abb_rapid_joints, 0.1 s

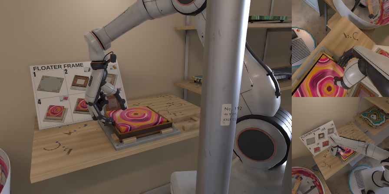R joints -47 23 88 -22 81 -90, 452 369 927, 24 -54 -81, -32 74 -59, 53, tips 21 30 177, 33 104 178, 9 104 178, -14 57 94, -30 56 84. Torso joints 431. Base. Camera -340 278 1240, 95 -4 -30, -5 -100 -2
MoveAbsJ [-46.6,23.1,88.1,-22.2,80.7,-90.3], vmax, fine, tool0;
g_MoveTo 52.7;
Set_thumb [21.2,29.7,176.6];
Set_index [33.5,103.5,178.0];
Set_middle [9.0,103.8,177.9];
Set_ring [-13.8,56.6,93.9];
Set_little [-30.1,55.6,84.3];
Set_torso [430.9];
Set_base [0.0,0.0,0.0];

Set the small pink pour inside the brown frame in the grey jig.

MoveAbsJ [-46.4,23.0,88.4,-22.3,80.7,-90.5], vmax, fine, tool0;
g_MoveTo 52.2;
Set_thumb [21.5,29.7,176.2];
Set_index [33.4,103.2,177.9];
Set_middle [9.0,102.9,177.7];
Set_ring [-13.8,56.7,94.0];
Set_little [-30.0,55.6,83.7];
Set_base [0.0,0.1,0.0];
